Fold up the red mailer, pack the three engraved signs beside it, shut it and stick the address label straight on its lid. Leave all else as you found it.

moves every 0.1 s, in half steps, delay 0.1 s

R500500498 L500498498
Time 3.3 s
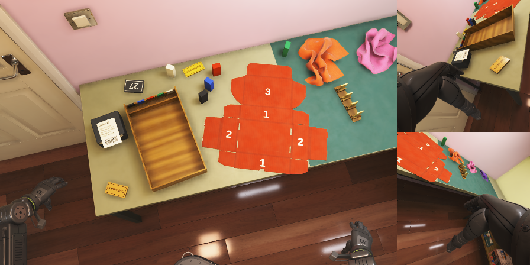C572 R607812257500600500542500591080t513490603i518589604m503590605r489590602l476588586e610775162 L356812294500600500458500409081t513510603i518411604m503410605r489410602l476412586e362768202

B503499502
B510496506
B519491511
B530486517
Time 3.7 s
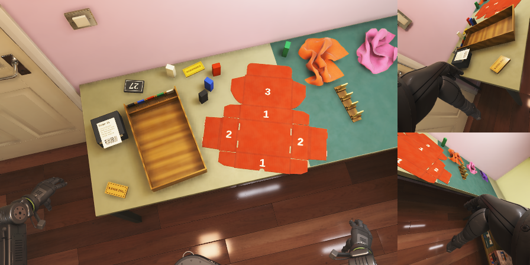C572 R608812260500600500541500591080t513490603i518589604m503590605r489590602l476588586e611775164 L356812294500600500459500409081t513510603i518411604m503410605r489410602l476412586e363768203

B539483522
B548480527
B554477531
B560474534
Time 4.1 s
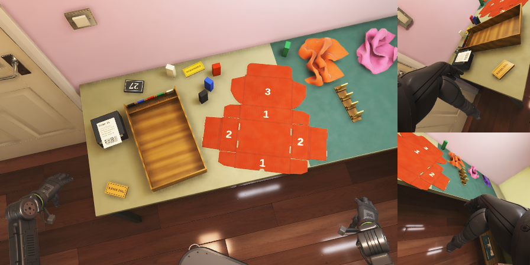C572 R616812280500600500535500594080t513490603i518589604m503590605r489590602l476588586e624775182 L363811298500600500465500406081t513510603i518411604m503410605r489410602l476412586e374768207

B564473536
B566473537
R502500500 B566473538
B565473537
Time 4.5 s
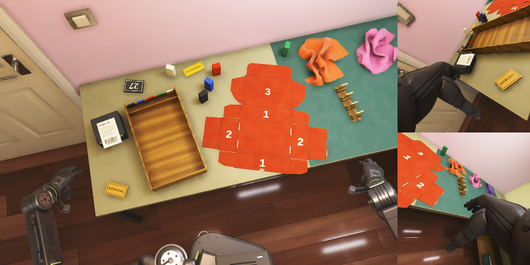C572 R625813314500600500525500597080t513490603i518589604m503590605r489590602l476588586e643775216 L372811305500600500475500403081t513510603i518411604m503410605r489410602l476412586e392768215

B562474536
B557476533
B550478529
B543481524
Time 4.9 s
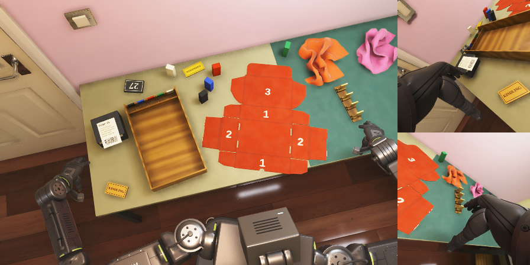C572 R631813346500600500516500599080t513490603i518589604m503590605r489590602l476588586e658775251 L379811313500600500485500401081t513510603i518411604m503410605r489410602l476412586e408768225

B534485519
B525489514
B514494509
hold
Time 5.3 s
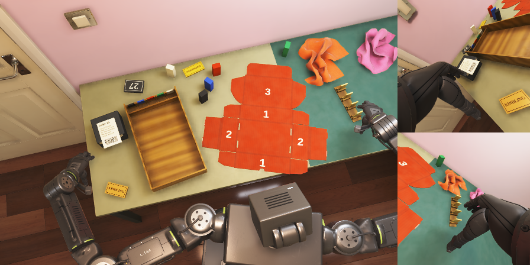C572 R632813363500600500511500599080t513490603i518589604m503590605r489590602l476588586e665775272 L383811317500600500490500401081t513510603i518411604m503410605r489410602l476412586e418768231

hold
hold
hold
hold
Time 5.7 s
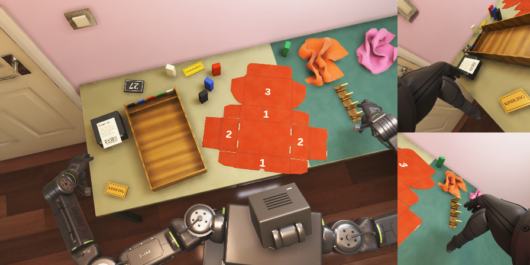C572 R631812363500600500510500599080t513490603i518589604m503590605r489590602l476588586e666775274 L382812316500600500490500401081t513510603i518411604m503410605r489410602l476412586e418768232

hold
hold
hold
E495502
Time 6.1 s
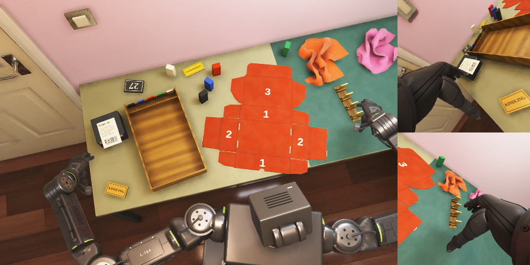C572 R632812364500600500510500599080t513490603i518589604m503590605r489590602l476588586e666775274 L382812317500600500490500401081t513510603i518411604m503410605r489410602l476412586e418768232

E474511
E446523
E423533
E420534
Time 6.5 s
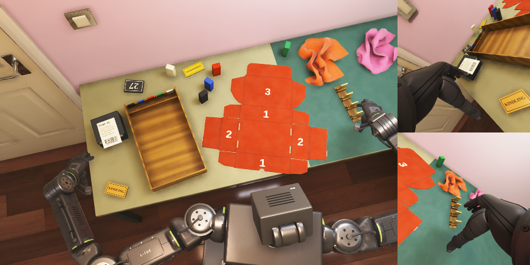C572 R632812364500600500510500599080t513490603i518589604m503590605r489590602l476588586e666775274 L382812316500600500490500401081t513510603i518411604m503410605r489410602l476412586e418768232

E440526
hold
hold
hold
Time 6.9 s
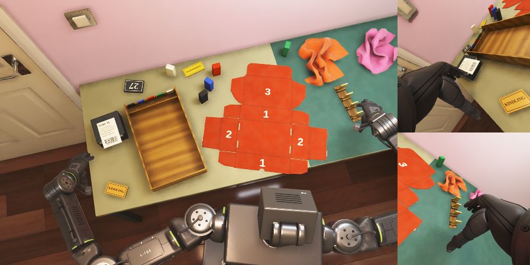C572 R632812364500600500510500599080t513490603i518589604m503590605r489590602l476588586e666775274 L382812316500600500490500401081t513510603i518411604m503410605r489410602l476412586e418768232

hold
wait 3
Lm500503500
Li498500500m500520498r500513501l500504502
Li496500500m501543483r500537494l502524506
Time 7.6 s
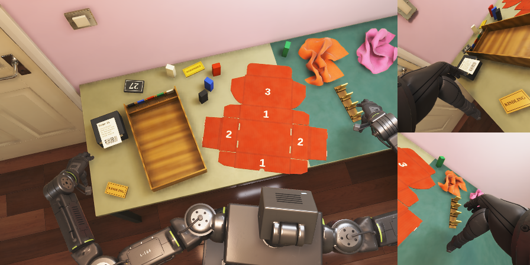C572 R632812364500600500510500599080t513490603i518589604m503590605r489590602l476588586e666775274 L382812316500600500490500401081t513510603i518411604m503413605r489410602l476412586e418768232

Li496500500m502546463r502552471l505549493
Li497500500m501528464r502539456l506549469
Lm501510478r502518465l504527462
Ll501506472
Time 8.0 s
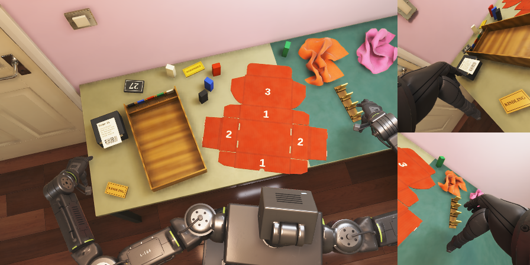C572 R632812364500600500510500599080t513490603i518589604m503590605r489590602l476588586e666775274 L382812316500600500490500401061t513510603i513411604m505462569r491466567l482467569e418768232

Lm500501495r500500497l500500491
Lr500500498l501500498
Rm500497500 Lm500500498r500499497l500500499
Ri498500500m500480498r500487501l500496502
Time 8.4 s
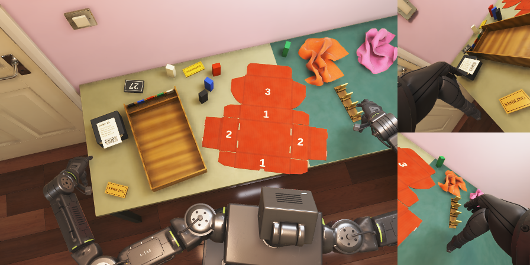C572 R632812364500600500510500599080t513490603i518589604m503590605r489590602l476588586e666775274 L382812316500600500490500401061t513511603i513411604m505463562r491467558l482468552e418768232

Ri496500500m501457483r500463494l502476506 Lr500500498l500500499
Ri496500500m502454463r502448471l505451493 Ll500500499
Ri497500500m501472464r502460456l506451469 Lr500500499
Rm501490478r502484464l504473462 Ll500499499
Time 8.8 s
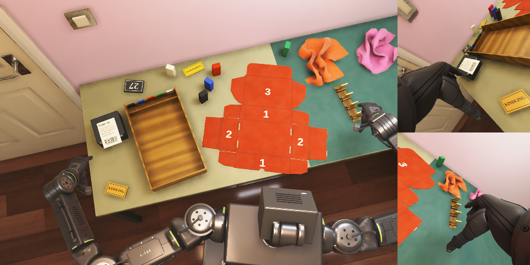C572 R632812364500600500510500599062t513490603i514589604m504541579r490541585l479548587e666775274 L382812316500600500490500401061t513511603i513411604m505463563r492466556l482468551e418768232

Rr501497484l501494472
Rm500499495l500500491
Rr500500498l501500498
R498500498500500502500m500500498r500501496l500501498
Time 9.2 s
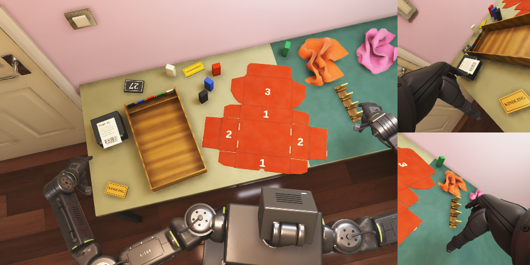C572 R632812364500600500510500599061t513489603i513589604m505537564r492533559l482532552e666775274 L382812316500600500490500401061t513511603i513411604m505463563r492466555l482467550e418768232

R490504497499500508500r500501497
R475510494496500517500l500500499
R457516492491502529500
R437520488488504541500
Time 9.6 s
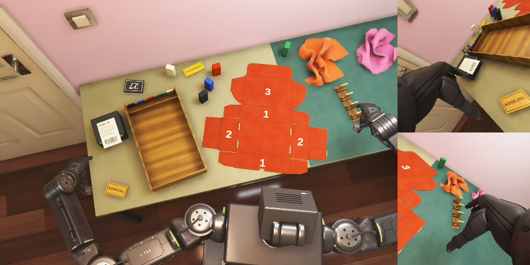C572 R629813364495600499510502599061t513489603i513589604m505537563r492534556l482533551e666775274 L382812316500600500490500401061t513511603i513411604m505463563r492466555l482467550e418768232

R420522486483506556500l500500499
R404520482479510568500e497504514
R392514481472516579500e498504516
R382502482465522592500e496504519
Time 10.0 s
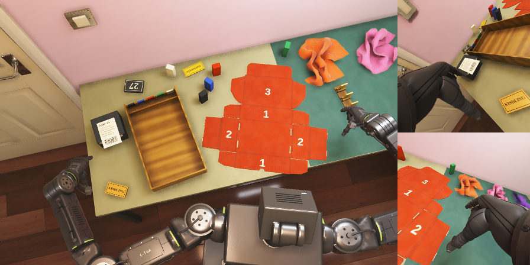C572 R615817361465593490511515598061t513489603i513589604m505537563r492534556l482533550e665776276 L382811316500600500490500401061t513511603i513411604m505463563r492466555l482467550e418768232

R376484486460528602500e496506520
R375458500459534611500e494508523
R380424522458542619500e491504531
R395392551460552627500e489506533
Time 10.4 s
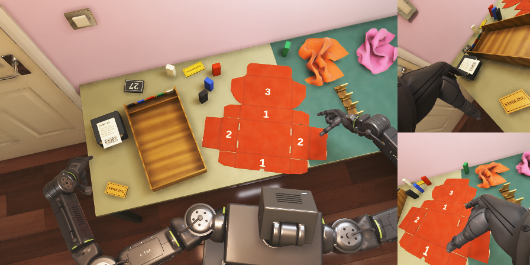C572 R593813359419556483510542590061t513489603i513589604m505537563r492534556l482533550e664777279 L382812316500600500490500401061t513511603i513411604m505463563r492466555l482467550e418768232

R419366578459562633500e488504537
R454358603457572635500e486504540
R492370619447580636500e482506544
R529400630437588633500
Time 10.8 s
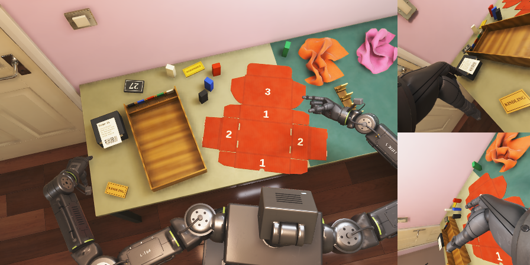C572 R579790373402486510498566576061t513489603i513589604m505537563r492534556l482533550e662777286 L382812316500600500490500401061t513511603i513411604m505463563r492466555l482467550e418768232

R562446633424594628500
R581500623411598619500e477504547
R589554602401600610500e476504545
R590602573391598599500e474506545
